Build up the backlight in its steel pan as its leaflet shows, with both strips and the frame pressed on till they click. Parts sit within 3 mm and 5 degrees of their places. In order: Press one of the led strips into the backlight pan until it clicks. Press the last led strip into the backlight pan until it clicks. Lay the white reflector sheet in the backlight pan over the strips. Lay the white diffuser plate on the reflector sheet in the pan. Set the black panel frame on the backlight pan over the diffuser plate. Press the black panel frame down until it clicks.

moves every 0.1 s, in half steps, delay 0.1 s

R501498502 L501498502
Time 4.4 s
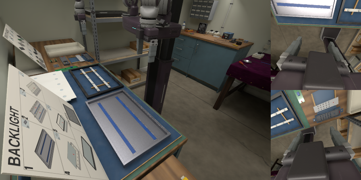C535 R402562525499600500454500589094e439446534 L514557400500600499453501588094e524437429

B500503502
B499510507
B497521513
B496531520
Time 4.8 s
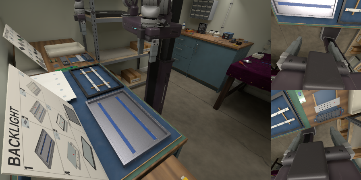C535 R402562523500600499453500588094e440446532 L515557400500600499453501588094e525437428

B495541526
B493549531
B492557536
B491562540
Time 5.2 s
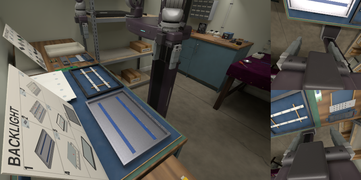C535 R414562497500600500446500584094e449446513 L537557383500600499445501584094e541437415

R504498501 B490566542
B490569544
B490570545
L504500499 B490568544
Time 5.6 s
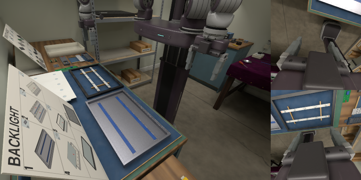C535 R431562465500600500437500578094e466446482 L565557366500600499437501577094e569437396

B490565542
B491561539
B492555535
B493548531
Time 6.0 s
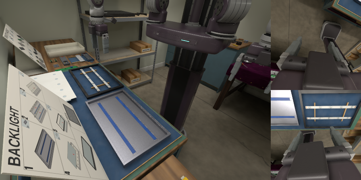C535 R458562428499600500427500568094e487446453 L605557348500600500427500568094e600437380

B495539525
B497530519
B498519512
B499509506
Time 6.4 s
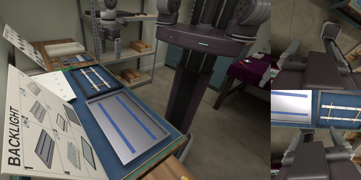C535 R473562411499600500422500563094e502446436 L625557341500600499422500563094e620437372

hold
hold
hold
hold
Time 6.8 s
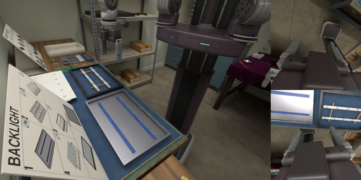C535 R473562411500600500422500563094e504446434 L625557341500600499422501562094e623437371

hold
hold
hold
hold
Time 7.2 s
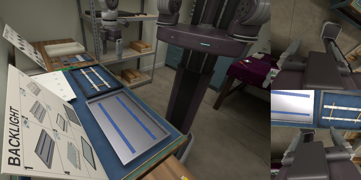C535 R474562410500600500422500563094e504446434 L626557341500600499422500562094e623437371

R483516516500502500460 L475504499500502500500
R467532530501506498460 L449512496500506500500
R449550542501510498460 L423518493500508500500
R438560549502512499471 L405520490500510500500
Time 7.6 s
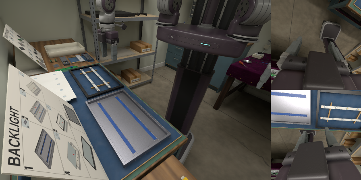C535 R469567414501600500424501565054e500449434 L619559340500600500424501564094e620438370

R433564554502512499500 L397522490498510501500
R431564555502512499500 L397522490498510501500
R432564556502512501500 L397524490499510502500
R434564556502512501500 L397524490499510502500
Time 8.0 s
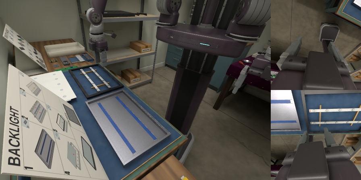C535 R456579423503600501429501570054e487461438 L600563338501600499428502569094e608442365

R432564556502512501500 L397524490499510504500
R432564556502512501500 L397524490499512504500
R433564554502512501500 L395524489499512502500
R435560553502510501500 L396522487499510502500
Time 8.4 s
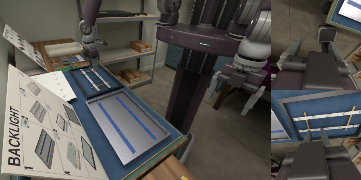C535 R442593435504600502435501576033e475476444 L578569336501600499433502574094e594448362

R448550544502508501500 L399522489499510502500
R462536533502508501500 L406522488499510504500
R481518517 L422520491499508504500
R494504507 L441514494499506502500
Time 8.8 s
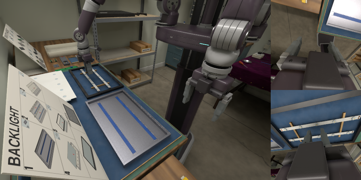C535 R430605444506600503441501581033e469491450 L555574333501600498439502579094e581457361

L468506495
hold
hold
hold
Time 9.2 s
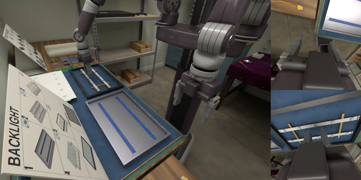C535 R430605445505600503441501581033e469492451 L549576332501600498441502581094e576460361

hold
hold
R504496499 L504498499
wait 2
L504498501
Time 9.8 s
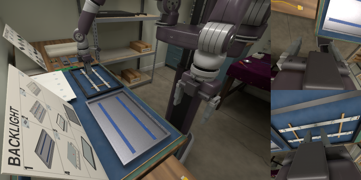C535 R430605445505600503441501581033e469492451 L549576332500600498441502581094e576460361

hold
R504500501
R504514501
R504530501
R504536501
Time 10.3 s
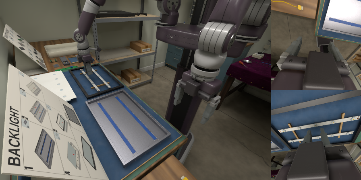C535 R430605445505600503441501581033e469493451 L549576332500600498441502581094e576460361

R504534501
R502526501499500502500
R502516501
R502506501
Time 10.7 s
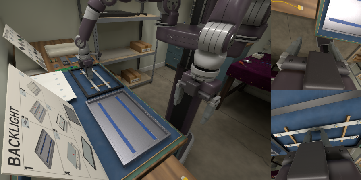C535 R430613445506600503441501581033e468500451 L549576332500600498441502581094e576460361

hold
hold
R504498501500500500492
hold
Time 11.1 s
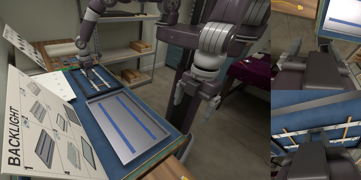C535 R430615445505600503441501581033e468501451 L549576332500600498441502581094e576460361

R502498501500500500492
hold
R502498501500500500493
hold
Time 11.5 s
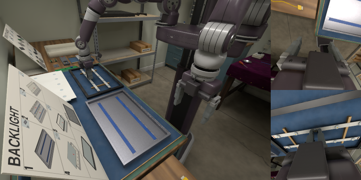C535 R430615445505600503441501581017e468501451 L549576332500600498441502581094e576460361

R504498501500500500495
hold
R502496501499500502495
R502484501
R502472501
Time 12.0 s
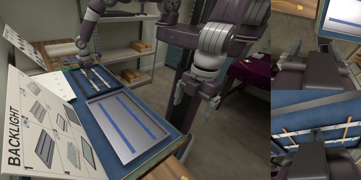C535 R430615445505600503441501581012e468501451 L549576332500600498441502581094e576460361

R502468499
R504472499
R504482501
hold
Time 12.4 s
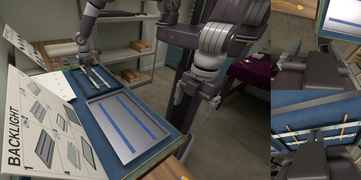C535 R430609445504600503441500581012e469496451 L549576332500600498441502581094e576460361

R502496501
hold
hold
hold
R515494477
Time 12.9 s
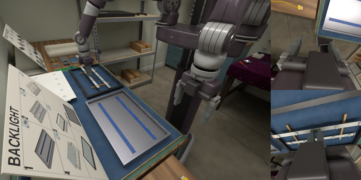C535 R430608445505600503441501581012e469495451 L549576332500600498441502581094e576460361

R530490450
R546486426
R553486413
R557488406500498500500
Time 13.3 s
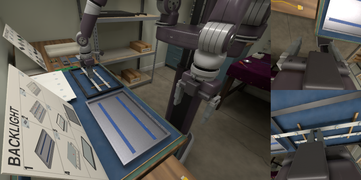C535 R435607436504600503441500581012e471492445 L549576332500600498441502581094e576460361

R560490405
R560492405
R558492404500500500500
R558494404
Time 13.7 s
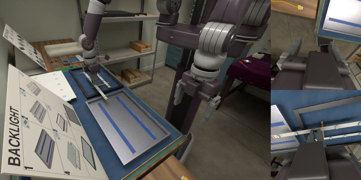C535 R449605413504600504441499580012e477488430 L549576332500600498441502581094e576460361

R558496402
R558498402
R558500404500498500500
R558504404
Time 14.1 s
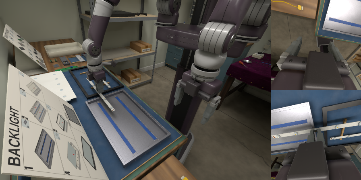C535 R461605393504600504441499580012e486489417 L549576332500600498441502581094e576460361

R556504404
R558506404
R558508404
R555510405500500500500
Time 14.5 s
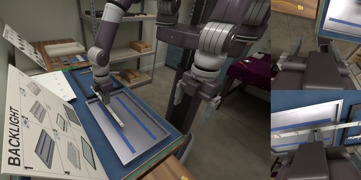C535 R471606375504600505440498580012e496493405 L549576332500600498441502581094e576460361

R552512409
R544510423
R534508445
R519504470498500501500
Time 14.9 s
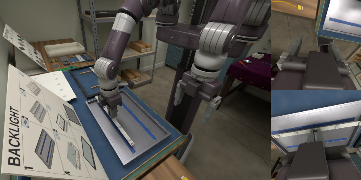C535 R483609355504600506440498580012e505503397 L549576332500600498441502581094e576460361

hold
hold
hold
hold
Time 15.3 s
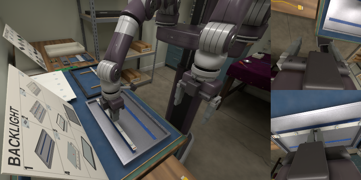C535 R484609352503600505440498580012e507506396 L549576332500600498441502581094e576460361

hold
R499498504
hold
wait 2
R502514507500502500500
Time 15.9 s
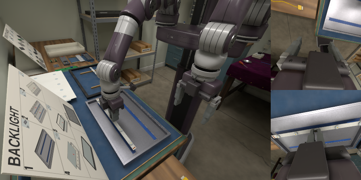C535 R484609353503600505440498580012e507506396 L549576332500600498441502581094e576460361

R504528509501504498500
R502528507
R501518502
R502510501496500499500
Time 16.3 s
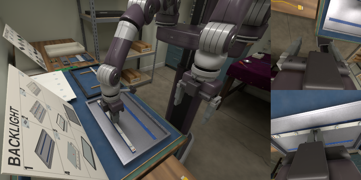C535 R484614354504600506441498581012e507510396 L549576332500600498441502581094e576460361

R504506499
R502502499496500499500
R502502501
R501506502499500498500
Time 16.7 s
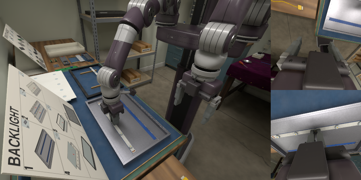C535 R484616353505600504441500581012e507512396 L549576332500600498441502581094e576460361

R501512502
R501516502
R503520503
R503522503
